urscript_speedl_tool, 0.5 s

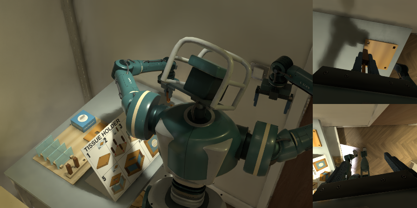R 441 984 1001, 0 100 0, 92 0 -39, 110. L 32 1245 1373, 0 100 1, 77 1 -63, 15. Base. Camera 2117, -2 69 72, 100 3 0

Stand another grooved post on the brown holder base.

speedl(in_tool([0.000, 0.000, 0.000, 0.00, 0.00, 0.00]), a=5) # right
rq_move(0) # right
speedl(in_tool([0.029, 0.018, 0.038, -0.01, 0.01, -0.07]), a=5) # left
rq_move(254) # left
set_base([0.000, 0.000, 0.000])
